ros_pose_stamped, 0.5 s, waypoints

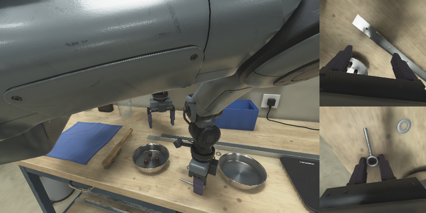R 446 -103 12, 0 0 -100, 74 67 0, 31. L 410 187 105, 0 0 -100, 99 -12 0, 94. Base. Camera 232 -416 452, 26 89 -38, 95 -30 -5
right_pose: {position: {x: 0.4462, y: -0.1034, z: 0.0122}, orientation: {x: 0.407, y: 0.914, z: -0.001, w: 0.002}}
right_gripper: {position: 0.0313}
left_pose: {position: {x: 0.4095, y: 0.1866, z: 0.1048}, orientation: {x: -0.750, y: -0.662, z: 0.002, w: 0.001}}
left_gripper: {position: 0.0940}
base: {forward: 0.0000, left: 0.0000, turn_left: 0.000}

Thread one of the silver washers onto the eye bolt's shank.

right_pose: {position: {x: 0.4465, y: -0.1039, z: 0.0342}, orientation: {x: 0.419, y: 0.908, z: 0.012, w: -0.018}}
right_gripper: {position: 0.0014}
left_pose: {position: {x: 0.4118, y: 0.1762, z: 0.1027}, orientation: {x: -0.764, y: -0.645, z: 0.002, w: 0.001}}
left_gripper: {position: 0.0540}
base: {forward: -0.0001, left: 0.0000, turn_left: 0.000}
